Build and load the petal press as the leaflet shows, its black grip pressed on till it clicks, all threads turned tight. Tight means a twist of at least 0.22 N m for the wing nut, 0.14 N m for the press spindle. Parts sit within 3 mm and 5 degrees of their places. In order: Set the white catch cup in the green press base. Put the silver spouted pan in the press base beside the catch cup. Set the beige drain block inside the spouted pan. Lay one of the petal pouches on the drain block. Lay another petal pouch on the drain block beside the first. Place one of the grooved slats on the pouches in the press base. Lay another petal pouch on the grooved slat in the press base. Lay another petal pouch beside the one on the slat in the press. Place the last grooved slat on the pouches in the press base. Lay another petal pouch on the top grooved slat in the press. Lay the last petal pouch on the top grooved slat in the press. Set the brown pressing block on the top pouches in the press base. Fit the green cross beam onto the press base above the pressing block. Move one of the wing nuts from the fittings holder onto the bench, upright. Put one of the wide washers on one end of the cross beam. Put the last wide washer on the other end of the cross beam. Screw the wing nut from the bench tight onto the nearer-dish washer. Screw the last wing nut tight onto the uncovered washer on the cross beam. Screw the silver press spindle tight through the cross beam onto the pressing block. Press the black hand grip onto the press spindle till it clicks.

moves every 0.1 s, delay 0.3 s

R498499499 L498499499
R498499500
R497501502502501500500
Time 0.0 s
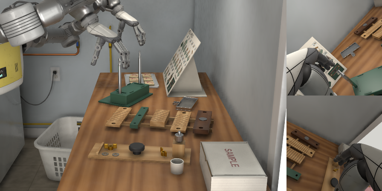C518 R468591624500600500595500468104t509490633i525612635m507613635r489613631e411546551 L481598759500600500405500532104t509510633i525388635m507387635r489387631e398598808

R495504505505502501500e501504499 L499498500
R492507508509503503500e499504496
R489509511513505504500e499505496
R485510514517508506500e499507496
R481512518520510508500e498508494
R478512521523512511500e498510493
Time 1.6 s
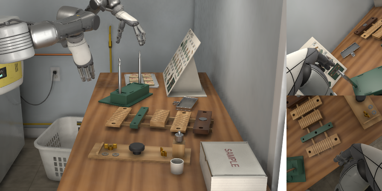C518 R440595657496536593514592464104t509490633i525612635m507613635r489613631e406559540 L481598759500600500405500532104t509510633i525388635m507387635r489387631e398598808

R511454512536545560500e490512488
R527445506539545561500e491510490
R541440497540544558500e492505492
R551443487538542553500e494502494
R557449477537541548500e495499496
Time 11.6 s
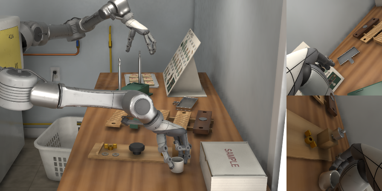C518 R523652554524593472575500566036t514523634i526575636m507575635r489543566e407589540 L493606745500600500405500532104t509510633i525388635m507387635r489387631e407591806

R458485540t501510498r500501497
R455492546t501511498i500493499m500496499r500501498e483498485
R460497553t501512498m500495499
R468500558t501512497i499493498r500502499
R479502562t501512498
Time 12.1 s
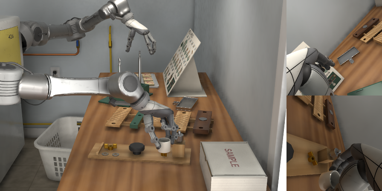C518 R511640566525593471576500565036t514523634i526575636m507574635r489545562e399583532 L493606745500600500405500532104t509510633i525388635m507387635r489387631e407591806

R487502564t501512498
R495502565500499500500t501512498
R500501563t501512498e532508534
R502501551t501512498
R503500537t501512498
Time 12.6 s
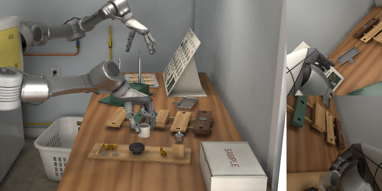C518 R497640595524593472576500565035t514523634i526574636m507574635r489547560e401587534 L493606745500600500405500532104t509510633i525388635m507387635r489387631e407591806

R501500519t501512498
Rt501512498
Rt501512498
Rt501512498
Rt501512498
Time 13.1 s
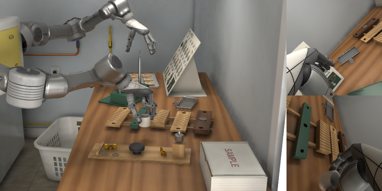C518 R498641619525593471575500566035t514523634i526574636m507574635r489547560e412591547 L493606745500600500405500532104t509510633i525388635m507387635r489387631e407591806

R499495500t501512498m500495498e501496502 L499495500e501495500
R499488500t501512498e501489502 L499487500e501488499
R499479499t501512498e501480502 L498478499e501479499
R498473499t501512498e501475501 L498473499e501474500
R498469499t501512498e502473501 L498469499e502472500
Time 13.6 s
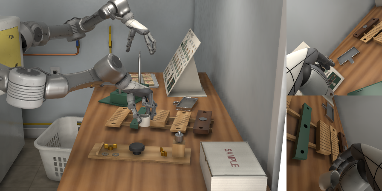C518 R498640619525593472575500566035t514523634i526574636m507574635r489547560e412588547 L493604745500600500405500532104t509510633i525388635m507387635r489387631e407589806

R499472500t501512498e502475501 L499472500e502475500
R499478499t501512498e501480502 L498478500e502480500
R499480499t501512498e501482502 L498480500e501480500
R499479499t501512498e501481502 L498479499e501479500
R498480500t501512498e501481502 L498480499e501479499
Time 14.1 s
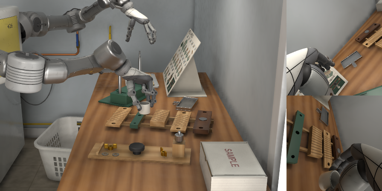C518 R498628619525593472575500566035t514523634i526574635m507574635r489547560e412578547 L493592745500600500405500532104t509510633i525388635m507387635r489387631e408579806

R498482500t501512498e501481502 L499481499e501481499
R499487500t501512498e501486502 L499486500e500485500
R499493499t501512498
Rt501512498
Rt501512498
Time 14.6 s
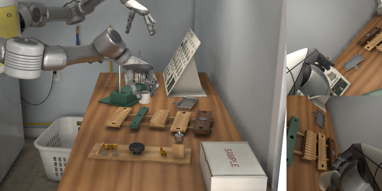C518 R498617619525593472575500566035t514523634i526574635m507574635r489547560e412566547 L493582745500600500405500532104t509510633i525388635m507387635r489387631e407567806

Rt501512498 L498498499
Rt501512498
Rt501512498 B500501501
Rt501512498 B499508508
Rt501512498 B497520518
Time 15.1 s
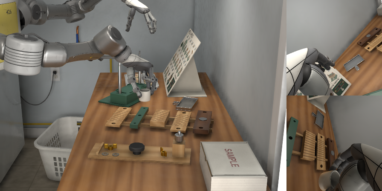C518 R498617619525593472575500566035t514523634i526574635m507574635r489547560e412566547 L493581745500600500405500532104t509510633i525388635m507387635r489387631e407567806

Rt501513498 B495534530
Rt501513498 B493545540
Rt501513498 B491553548
Rt501512498 B490557553
Rt501512498 B489559554
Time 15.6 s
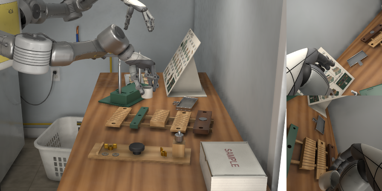C518 R502617632526593474572499569035t514523634i526574635m507574635r489547560e419566557 L490581758500600501404500528104t509510633i525388635m507387635r489387631e402567816

Rt501512498 B490557553
Rt501512498 B491552548
Rt501512498 B492545541
Rt501512498 B494535531
Rt501512498 B497522521
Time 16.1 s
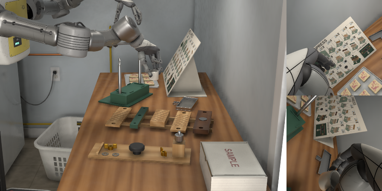C518 R508617699531593478557500582035t514523634i526574635m507574635r489547560e444566612 L472582821500600499400500508104t509510633i525388635m507387635r489387631e372567862

Rt501513498
Rt501513498
Rt501512498
Rt501512498
Rt501513498
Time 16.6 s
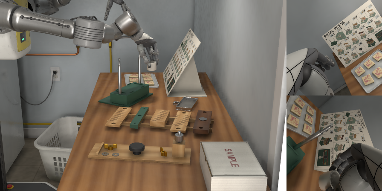C518 R507617726532593481550501587035t514523634i526574635m507574635r489547560e448566629 L461581844500600499400500500104t509510633i525388635m507387635r489387631e361567874

Rt501513498
Rt501513498
Rt501512498
Rt501512498
Rt501513498
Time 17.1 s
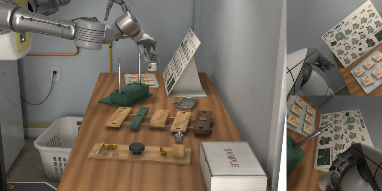C518 R507617726532593481550500587035t514523634i526574635m507574635r489547560e449566629 L462582844500600499400500500104t509510633i525388635m507387635r489387631e361567874

Rt501513498
R491502501t501513498
R479508503t501512497
R464516506t501512497
R453520510t501512498
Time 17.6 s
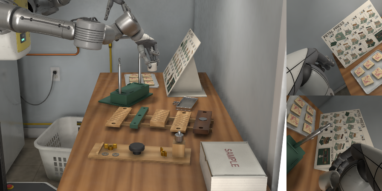C518 R507617725532593481550500587035t514523634i526574635m507574635r489547560e448567629 L462581844500600500400500500104t509510633i525388635m507387635r489387631e361567874

R447523515t501513498
R446523520t501513498e498527515
R449523524t501513498i500494499e500524522
R452522527t501512498
R460527525t501512498
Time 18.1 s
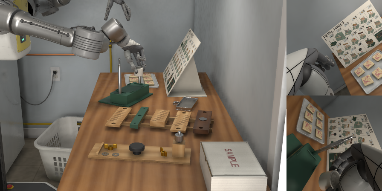C518 R487626731533593481550500587035t514523634i526574635m507574635r489547560e446579631 L462581843500600500400500500104t509510633i525388635m507387635r489387631e361567874

R471532519t501512498
R483534510t501512498
R492530504t500509498i499495499m499497499
R497521500t500509498
R499509499t500509498
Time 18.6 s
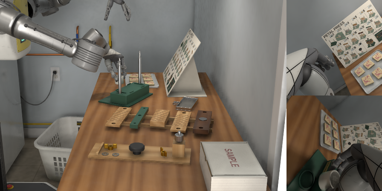C518 R467640743533593481550500587035t514523634i527575636m507574635r489547560e444593642 L462581844500600500400500500104t509510633i525388635m507387635r489387631e361567874

R499501499t500509498m500497499
R499499499
hold
R500500499
R501501500500500501500
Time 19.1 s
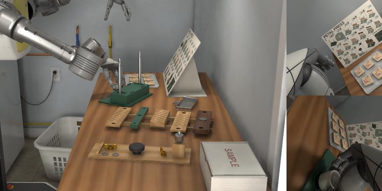C518 R466648743532593481550500587036t514523634i526575636m506575635r489547560e443596642 L462581844500600500400500500104t509510633i525388635m507387635r489387631e361567874

R501504500
R500508500e500501501
R499510499
R499508499
R499504499
hold
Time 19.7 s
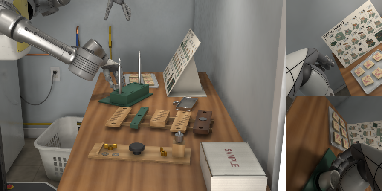C518 R467651743532593481550501587036t514523634i526575636m506575635r489547560e442597643 L462581844500600500400500500104t509510633i525388635m507387635r489387631e361567874

Rt501511498i499494499m500496499
Rt501512498
Rt501512498
Rt500506499i500497499m500498499
Rt500499500i501500500m500501500
Ri500501500
R499499499t500499500m500501500
R499495499i499501500m500501500
R499489499t500499500i500502500m500502500
R499479499t499495500i500506500m500506500r500499501
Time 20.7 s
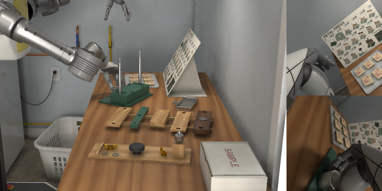C518 R467652743532593481550501587038t514521634i527575636m506575635r489547560e442598643 L462581844500600500400500500104t509510633i525388635m507387635r489387631e361567874

R500470499t499492500i500510500m500510500r500498505
R500459498t498490500i500512500m500512500r500499506
R500447497500501500500t498490500i499511500m500512500r500499506e514466500
R501440495501502501500t498489500i499511500m500511500r500499505e514461499
R502437492501504501500t499491500i500509500m500509500r500498504e513459497
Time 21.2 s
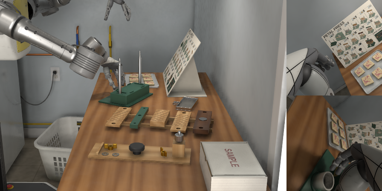C518 R467643743532593481550501587053t513515634i526584636m507584635r489545564e445592642 L462581843500600500400500500104t509510633i525388635m507387635r489387631e361567874

R506445487501506502500t499496500r500499503
R511456483501509502500
R525473479502515503500t500501500
R540488476503521504500
R551501474505525505500
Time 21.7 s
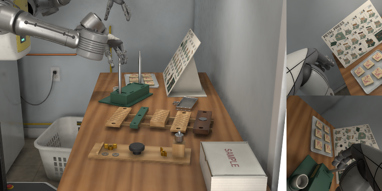C518 R468617740529594481554500584080t511502634i526599636m507598635r489543570e450576640 L462581844500600500400500500104t509510633i525388635m507387635r489387631e361567874

R556508475506527504500e498505497
R557514476506528504500
R556516477506527503500
R556519477506527502500
R556518478507527500500
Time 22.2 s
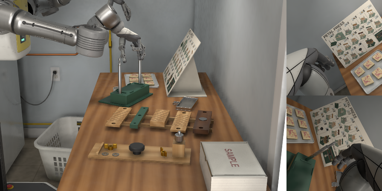C518 R488612729514597479581501559080t511503634i526599636m507599635r489543571e449574636 L462581843500600500400500500104t509510633i525388635m507387635r489387631e361567874

R555520478507527500500e501510518
R555521478507526499500e502508522
R555523478507526498500e502508526
R553526479507526498500
R548530480506524497500
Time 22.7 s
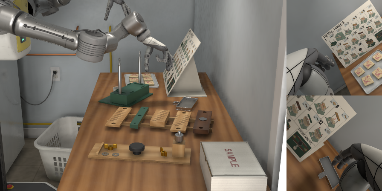C518 R516621718500599487599502515080t511503634i526599636m507599635r489543571e449579641 L462581843500600500400500500104t509510633i525388635m507387635r489387631e361567874

R541535483505520497500
R527536488503514497500
R513532493
R503522497
R499510498500500498500
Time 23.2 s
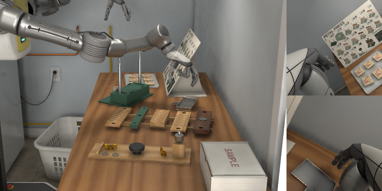C518 R542635709498600499596502473080t511503634i526599636m507599635r489543571e450583657 L462581844500600500400500500104t509510633i525388635m507387635r489387631e361567874

hold
hold
R498500500
R498505500
R498512499
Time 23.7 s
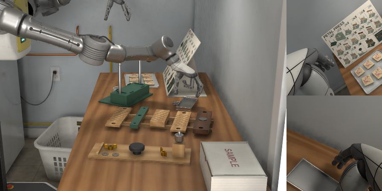C518 R546645707500600501595500467080t511503634i526599636m507599635r489543571e448587662 L462581843500600500400500500104t509510633i525388635m507387635r489387631e361567874

R498523498
R498529499
R498524499
R499514499
hold
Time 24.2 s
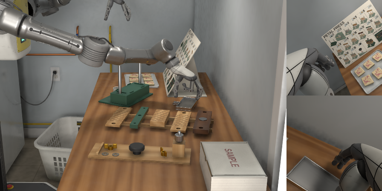C518 R546652707500600500595500467080t511503634i526599636m507599635r489543571e447591666 L462581843500600500400500500104t509510633i525388635m507387635r489387631e361567874

R498501499
hold
hold
Rt500503500i500499500m500496500
Rt501504500i500497499m500495500
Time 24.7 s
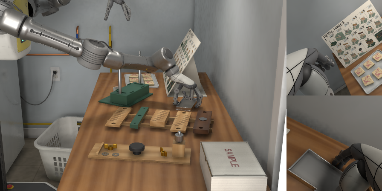C518 R546658707500600500595500467080t511503634i526599636m507599635r489543571e446592668 L462581843500600500400500500104t509510633i525388635m507387635r489387631e361567874

Rt501504500m500495500
Rt501504500i500496500m500495500
Rt501504500i500494500m500495500
Rt500499500i500494500m500495500
Rt500499500i500495500m501500500
Rt500509500m500497500
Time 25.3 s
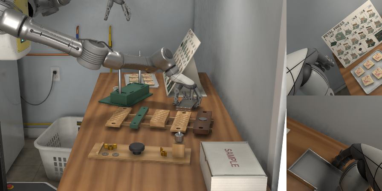C518 R546658707500600500595500467070t512507634i526594635m507592635r489543571e446592668 L462581843500600500400500500104t509510633i525388635m507387635r489387631e361567874

Rt502527497i499490499m500490498r500500497
Rt504542492i498483498m499482496
R498495499t504544490i498479497m499479495r500500497
R498490499t504545489i498476497m499476494r500500497e504494501
R496481500500501500500t504545489r500500497e505490495
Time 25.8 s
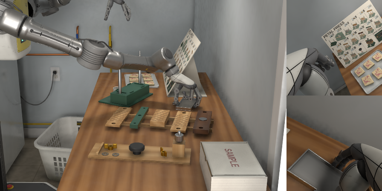C518 R546658707500600500595500467066t512509634i526590635m507591635r489543570e446592668 L462581843500600500400500500104t509510633i525388635m507387635r489387631e361567874

R492471502t504545489r500500497
R483461506500501500500t504545489r500501497
R472454511500502500500t504545488r500501497
R464451515500503500500t504545488r500501497
R461450517500503501500t504545488r500501498e504488487
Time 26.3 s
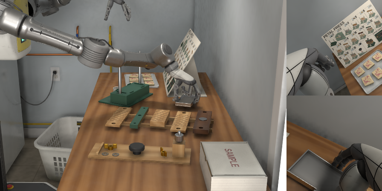C518 R544650708500600500594500466064t512510634i526590635m507590635r489544565e448589661 L462581844500600500400500500104t509510633i525388635m507387635r489387631e361567874

R460451517500503501500t504545489r500501498e505486493
R460450517500504501500t503545489r500502499e505485498
R459451517500504501500t503545489
R459451518500503501500t503545489
R458453518500503501500t503545489e506482510
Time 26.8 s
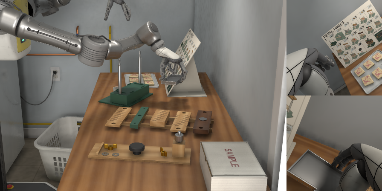C518 R526626716501600500592499462064t512510634i526590635m507590635r489546561e449584653 L462581844500600500400500500104t509510633i525388635m507387635r489387631e361567874

R455456517500504501500t503545489e508470505
R449463515500504501500t503545489e510457501
R444472513500505502500t503545489e509451498
R445483510500505502500t503545488e507452500
R452495508499504502500t503545488e504462502
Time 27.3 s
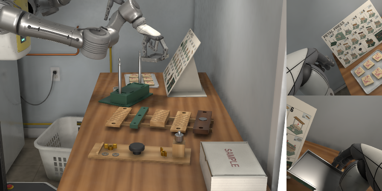C518 R505603725502600500590499456064t512510634i526590635m507590635r489547560e452572654 L462581844500600500400500500104t509510633i525388635m507387635r489387631e361567874

R464510506t503545489m500477494e502474503
R478526503500502501500t503545489e501484503
R489541501t503545489e501486504
R495553500t503545489e502485507
R498559499500500501500t503545489e500501508 Le502501500
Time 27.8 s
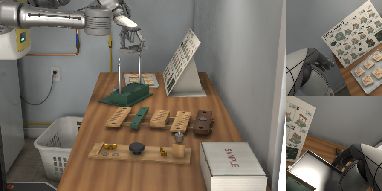C518 R483600730501600500587499450064t512510634i526590635m507590635r489547560e454557654 L462581844500600500400500500104t509510633i525388635m507387635r489387631e361567874

R499560499t503545489e499522506
R499554499t503545489e498533505
R498542499t503545489e498527505
R498526499t503545489
R499510499t503545489
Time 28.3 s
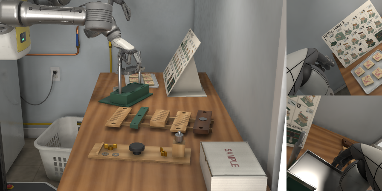C518 R481630730500600499586500449064t512510634i526590635m507590635r489547560e454560657 L462581844500600500400500500104t509510633i525388635m507387635r489387631e361567874

Rt503545489
Rt503545489
Rt503545489
R498499499501500499500t503545489
R496501499503501499500t503545489
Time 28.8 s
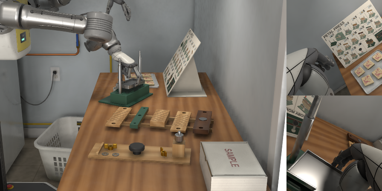C518 R481639730500600500586500449064t512510634i526590635m507590635r489547560e454564657 L462581844500600500400500500104t509510633i525388635m507387635r489387631e361567874

R495502499503502499500t503545489
Rt503545489
Rt503545489
Rt503545489
Rt503545489
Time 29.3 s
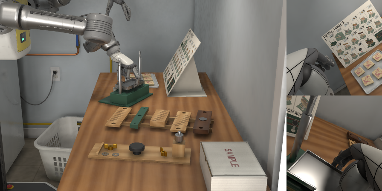C518 R480640730501600502585500448064t512510634i526590635m507590635r489547560e454566656 L462581843500600500400500500104t509510633i525388635m507387635r489387631e361567874

R499499499500500499500t503545489
R500500498t503545489
R500502498500500499500t503545489
R500503499t503545489
R499504499t503545489
R498504499t503545489
R498503499t503545489
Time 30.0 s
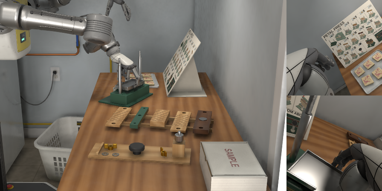C518 R480641730502600502585499448064t512510634i526590635m507590635r489547560e453567657 L462581843500600500400500500104t509510633i525388635m507387635r489387631e361567874

Rt503545489
Rt503545489
Rt503545489
Rt503545489
Rt501524497i499488499m499488498
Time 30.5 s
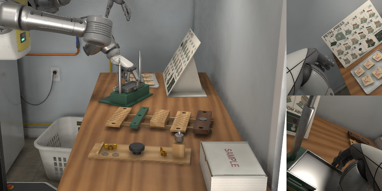C518 R480643730502600502585499448064t512510634i526590635m508590635r489547560e453568657 L462581843500600500400500500104t509510633i525388635m507387635r489387631e361567874

Rt500499500i499500500m500499500
Ri500501500m500501500
R499498499
Rt500501500i500501500
R499498499t500499500m500501500
R499495499t499496500i500504500m500504500
R499490499t499493499i500507500m500508500r500498505
